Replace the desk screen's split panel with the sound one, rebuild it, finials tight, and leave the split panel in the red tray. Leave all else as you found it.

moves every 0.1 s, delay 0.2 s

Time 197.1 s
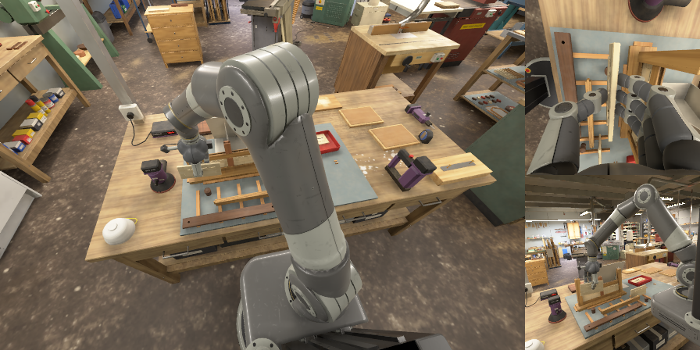C553 R437650377487599509481488597008t500481676i530513678m500513678r470513678e504534306 E489553

R504460527499501505500
R505468537499500504500
R505482545499500504500
R505493547499500503500
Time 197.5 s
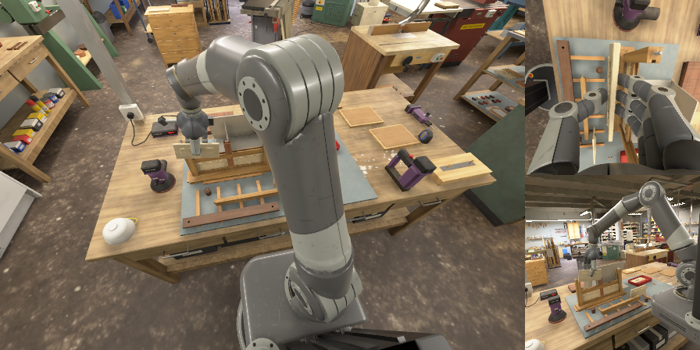C553 R439632388480598508482488598008t500481676i530513678m500513678r470513678e508534308 E489553

R505500543499500503500
R504502535
R503507521
R501510509501500501500
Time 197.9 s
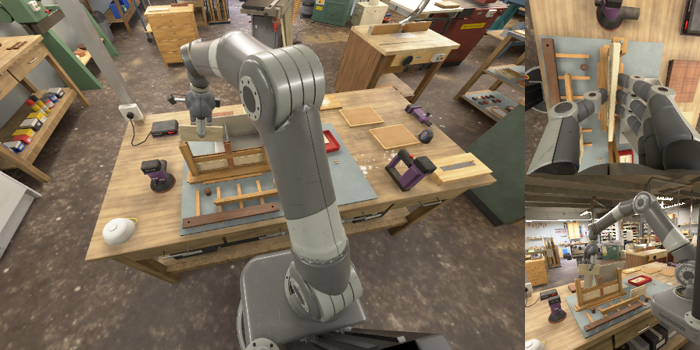C553 R440631405477597506483490598008t500481676i530513678m500513678r470513678e507540317 E489553

R500507502
hold
R501499500
hold
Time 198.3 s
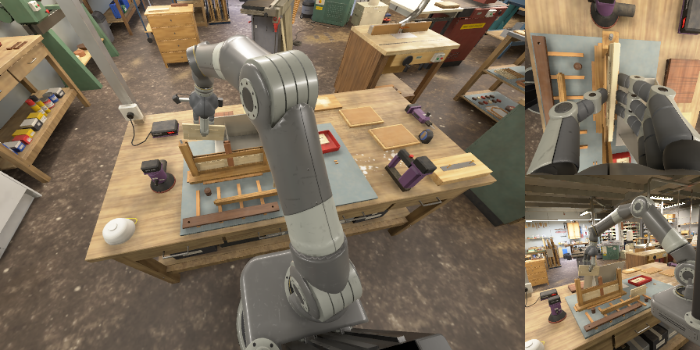C553 R441634409476597507483489598008t500481676i530513678m500513678r470513678e506543322 E489553

hold
hold
R500501500499500500500
R500504501498499500500
R500507502498499500500
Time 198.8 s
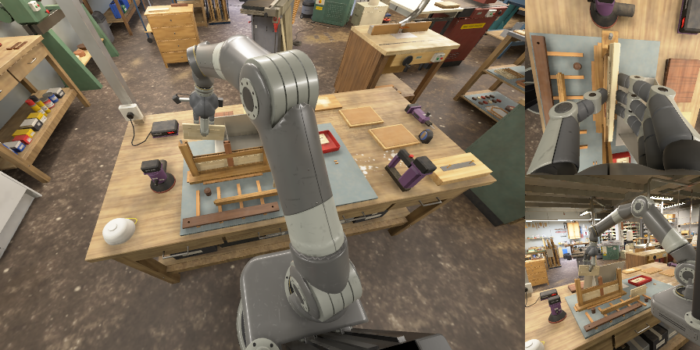C553 R441634409476597507483489598008t500481676i530513678m500513678r470513678e507543322 E489553

R500508502
R500508500499500500500
R500508499
R499508499501500497500
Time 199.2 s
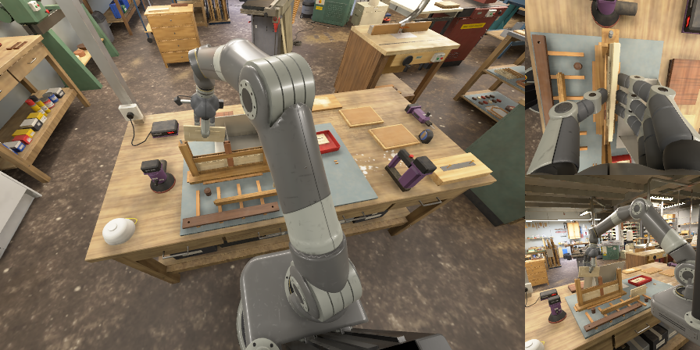C553 R441637410476597504482491598008t500481676i530513678m500513678r470513678e506545324 E489553

R497507499502500495500
R496505499501500495500
R497504500501500495500
R499503500
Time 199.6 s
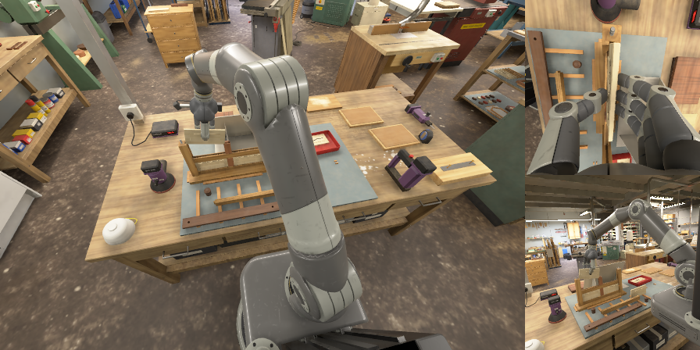C553 R440641410481598505481491598008t500481676i530513678m500513678r470513678e503546325 E489553

hold
hold
hold
R499502500500500497500
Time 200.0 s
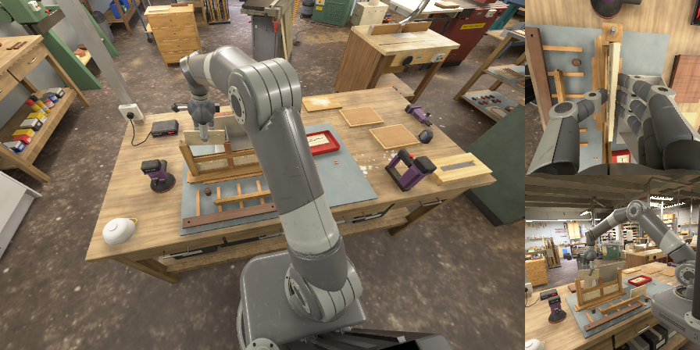C553 R439642409484599506481491598008t500481676i530513678m500513678r470513678e501547325 E489553

R497505500501500494500
R495509499502500492500
R495511499501499492500
R497511500501500493500
